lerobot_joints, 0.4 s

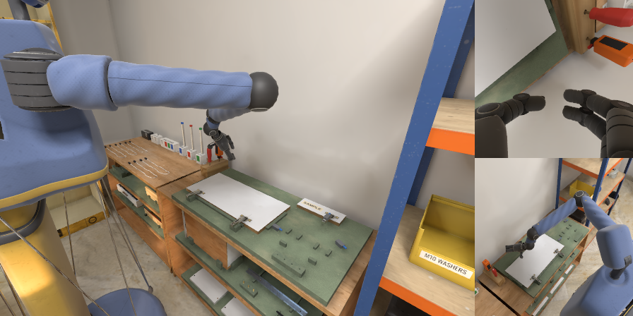R joints 86 24 -111 108 -42 -45 96, 822 77 219, 63 26 -73, 27 81 52, 27, tips 0 -25 156, 15 24 158, -15 26 159. Torso joints 849. Base. Camera 133 -1009 751, 51 76 -40, 83 -56 -1
{"j1.pos": 86.4, "j2.pos": 23.6, "j3.pos": -110.6, "j4.pos": 107.5, "j5.pos": -41.9, "j6.pos": -45.3, "j7.pos": 96.5, "grip.pos": 18, "thumb_x.pos": 0.0, "thumb_y.pos": -24.9, "thumb_z.pos": 156.5, "index_x.pos": 15.2, "index_y.pos": 24.5, "index_z.pos": 158.5, "middle_x.pos": -15.2, "middle_y.pos": 25.7, "middle_z.pos": 158.7, "t1.pos": 849.5, "forward.pos": 0.0, "left.pos": 0.0, "turn_left.pos": 0.0}

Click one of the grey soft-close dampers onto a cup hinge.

{"j1.pos": 84.6, "j2.pos": 31.7, "j3.pos": -110.8, "j4.pos": 109.7, "j5.pos": -40.1, "j6.pos": -47.6, "j7.pos": 101.3, "grip.pos": 22, "thumb_x.pos": 0.0, "thumb_y.pos": -29.5, "thumb_z.pos": 158.6, "index_x.pos": 15.2, "index_y.pos": 27.6, "index_z.pos": 160.2, "middle_x.pos": -15.2, "middle_y.pos": 28.2, "middle_z.pos": 160.0, "t1.pos": 850.6, "forward.pos": 0.0, "left.pos": -0.1, "turn_left.pos": 0.0}
